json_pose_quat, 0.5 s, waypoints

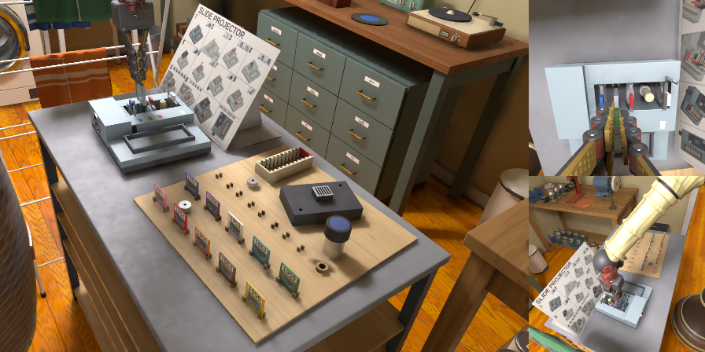R 523 527 168, 0 -10 -100, 100 6 0, 5. Base. Camera 226 -590 671, 44 69 -58, 87 -48 10
{"arm": {"position": [0.523, 0.527, 0.168], "rotation": [0.035, 0.683, 0.728, -0.035], "gripper": 0.005}, "base": [0.000, 0.000, 0.000]}

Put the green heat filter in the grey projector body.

{"arm": {"position": [0.523, 0.529, 0.156], "rotation": [0.034, 0.683, 0.729, -0.032], "gripper": 0.000}, "base": [0.000, 0.001, 0.000]}
